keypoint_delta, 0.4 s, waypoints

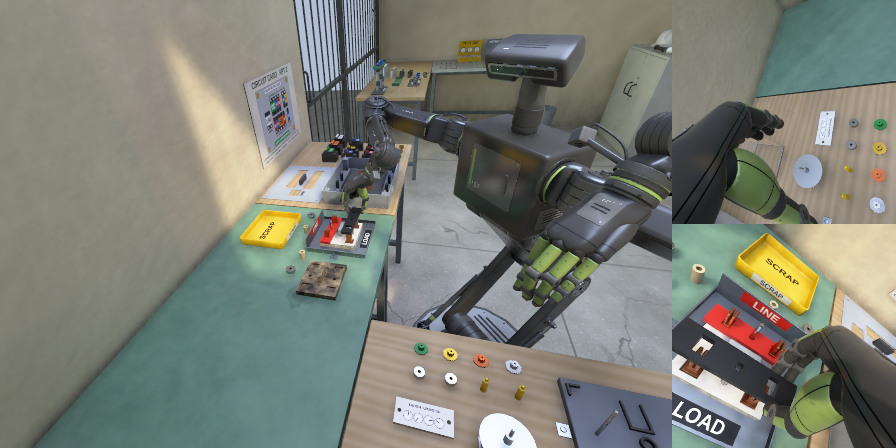R 16 598 922, -2 100 -4, -96 0 28, 28, tips 16 25 124, 24 68 126, 6 68 125, -10 43 56, -22 42 51. L 299 365 346, 0 100 0, 93 0 36, 96, tips 15 12 123, 21 -106 124, 4 -106 125, -13 -107 122, -28 -104 102. Base. Camera 1537, -5 58 81, 100 8 0

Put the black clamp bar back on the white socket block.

R501510501484499502512499494t503525492i498486497m500489496r500500500l501499501 L500500500
